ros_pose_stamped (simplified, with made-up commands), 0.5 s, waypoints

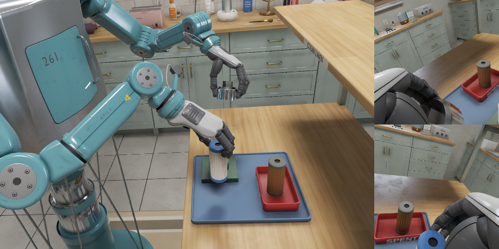R 506 -51 976, 17 37 -91, 91 -42 0, 34, tips 14 23 124, 21 72 125, 3 72 125. L 493 191 992, -1 -40 -92, -100 4 0, 50, tips 16 -14 124, 21 -78 125, 4 -79 126. Base. Camera 621 -611 1378, -26 82 -51, 96 26 -9
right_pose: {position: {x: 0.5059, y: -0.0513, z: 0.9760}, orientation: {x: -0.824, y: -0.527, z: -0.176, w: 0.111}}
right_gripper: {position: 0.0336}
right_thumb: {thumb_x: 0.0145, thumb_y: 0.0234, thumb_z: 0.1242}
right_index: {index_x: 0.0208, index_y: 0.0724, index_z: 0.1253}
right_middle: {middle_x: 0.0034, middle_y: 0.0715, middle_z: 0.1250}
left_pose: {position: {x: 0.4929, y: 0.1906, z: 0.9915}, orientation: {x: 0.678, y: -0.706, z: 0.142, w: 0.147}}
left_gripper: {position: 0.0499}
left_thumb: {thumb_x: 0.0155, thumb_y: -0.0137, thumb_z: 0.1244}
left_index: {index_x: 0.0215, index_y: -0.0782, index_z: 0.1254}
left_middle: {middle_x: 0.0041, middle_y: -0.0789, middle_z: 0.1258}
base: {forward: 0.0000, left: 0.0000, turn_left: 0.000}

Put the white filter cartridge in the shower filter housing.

right_pose: {position: {x: 0.4912, y: 0.0335, z: 1.0436}, orientation: {x: -0.777, y: -0.594, z: -0.166, w: 0.124}}
right_gripper: {position: 0.0189}
right_thumb: {thumb_x: 0.0175, thumb_y: 0.0424, thumb_z: 0.1192}
right_index: {index_x: 0.0202, index_y: 0.0582, index_z: 0.1222}
right_middle: {middle_x: 0.0038, middle_y: 0.0667, middle_z: 0.1238}
left_pose: {position: {x: 0.4929, y: 0.1906, z: 0.9917}, orientation: {x: 0.678, y: -0.706, z: 0.142, w: 0.146}}
left_gripper: {position: 0.0352}
left_thumb: {thumb_x: 0.0170, thumb_y: -0.0437, thumb_z: 0.1174}
left_index: {index_x: 0.0203, index_y: -0.0586, index_z: 0.1216}
left_middle: {middle_x: 0.0054, middle_y: -0.0667, middle_z: 0.1233}
base: {forward: -0.0002, left: 0.0001, turn_left: 0.000}
